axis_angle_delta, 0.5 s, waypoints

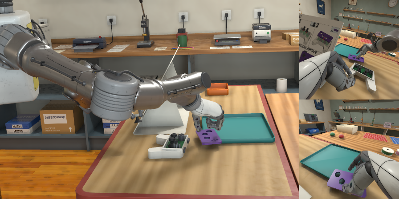R 675 -209 56, 10 49 -87, 98 -21 -1, 29, tips 13 20 134, 16 83 136, 7 47 80, -11 43 71. L 444 -136 112, 20 -66 -72, -96 -30 0, 6, tips 16 -35 134, 17 -64 135, 7 -49 68, -12 -46 60. Base. Camera 172 -1546 553, 21 94 -26, 97 -24 -6

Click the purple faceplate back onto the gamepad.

right position: 0.0 -0.1 -1.3; rotation: 0.14 -0.98 -0.13 0.1; gripper: 5.0; thumb: -0.3 -1.4 0.0; index: 0.0 1.4 0.0; middle: 0.0 0.0 0.0; ring: 0.0 0.0 0.0
left position: 0.0 0.0 0.0; gripper: 0.0; thumb: 0.4 -1.2 -0.3; index: 0.2 1.2 -0.4; middle: 0.0 0.0 0.0; ring: 0.0 0.0 0.0
base: 0.0 0.0 0.0
